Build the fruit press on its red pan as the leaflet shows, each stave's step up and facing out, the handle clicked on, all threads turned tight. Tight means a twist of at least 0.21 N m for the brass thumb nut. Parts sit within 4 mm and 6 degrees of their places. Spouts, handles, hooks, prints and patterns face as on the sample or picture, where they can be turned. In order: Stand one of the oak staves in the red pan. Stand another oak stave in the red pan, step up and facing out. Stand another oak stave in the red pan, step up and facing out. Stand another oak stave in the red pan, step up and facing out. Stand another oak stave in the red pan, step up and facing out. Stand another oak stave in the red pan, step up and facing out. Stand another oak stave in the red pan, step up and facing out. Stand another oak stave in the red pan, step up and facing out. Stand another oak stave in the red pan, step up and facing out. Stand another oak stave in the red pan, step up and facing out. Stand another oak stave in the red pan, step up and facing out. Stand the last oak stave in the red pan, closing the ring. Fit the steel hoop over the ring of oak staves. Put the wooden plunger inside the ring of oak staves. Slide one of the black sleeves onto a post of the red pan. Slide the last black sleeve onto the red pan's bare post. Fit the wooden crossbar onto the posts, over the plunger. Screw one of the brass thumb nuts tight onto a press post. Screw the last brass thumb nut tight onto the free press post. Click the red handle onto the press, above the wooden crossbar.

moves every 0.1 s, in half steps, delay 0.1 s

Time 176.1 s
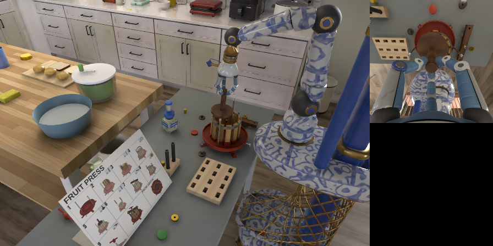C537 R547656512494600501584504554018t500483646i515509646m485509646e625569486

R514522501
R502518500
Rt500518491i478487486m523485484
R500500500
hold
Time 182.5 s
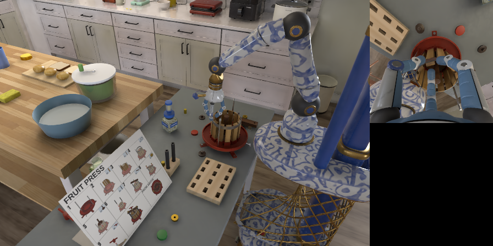C537 R530684503497600497520503598030t500476646i519511646m481511646e598574484

R415500451500402504500t500499500
R419500449500402504500
R422498445500402504500
R426498438500402504500
R430498436502402504500
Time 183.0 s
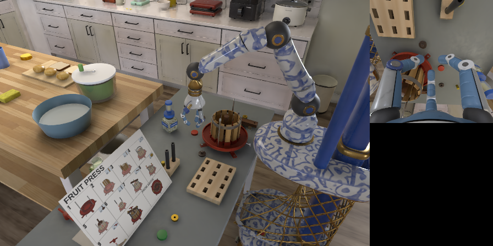C537 R508684489499600496435503576034t500475647i521512646m478512647e582581484

R432500432502402504500
R433500428502402504500
R437500426500402504500
R439498428502404504500
R442500431502408504500
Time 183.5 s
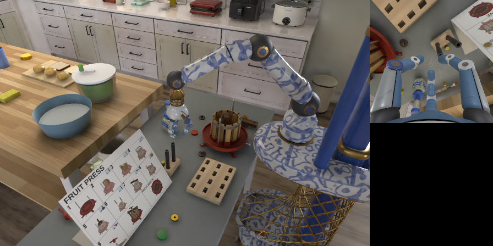C537 R491684470501600498400501496034t500475647i521512646m478512647e568592482

R450506441502424504500
R463512456502444504500
R480522475502468502500
R493528490500488502500
R498520500
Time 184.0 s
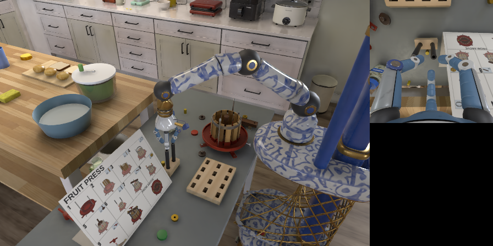C537 R481688459501600500416501446034t500475647i521512646m478512647e558604478

R500506502
R500502500500500500500
hold
hold
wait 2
R498512498
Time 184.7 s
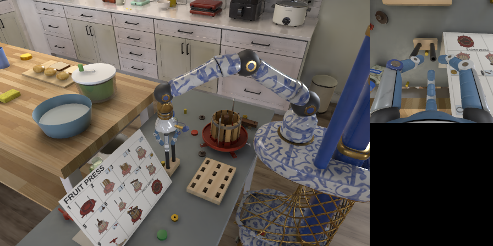C537 R481690459500600500416500446034t500475647i521512646m478512647e557605478

R494526496
R494534496
R496534498
R500528498
R500522498
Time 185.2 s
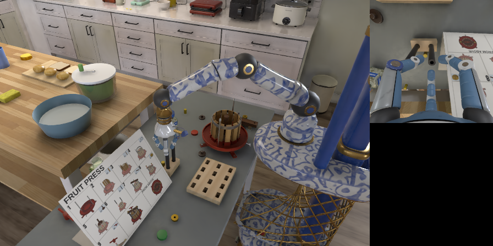C537 R480696458500600500416500446034t500475647i521512646m478512647e555608477

R500512500
hold
hold
Rt500503500i498499500m503499500
Rt500505500i496498500m505498500
Rt500505500
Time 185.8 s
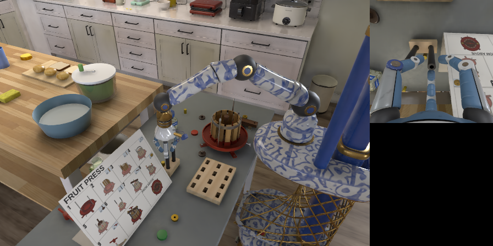C537 R480699458500600500416500446033t500475647i521512646m479512647e555609477

Rt500505500i496498500m505497500
Rt500505500i496497500m504497500
Rt500505500i496497500m504497500
Rt500505500i496497500m505497500
Rt500505500i496498500m505497500
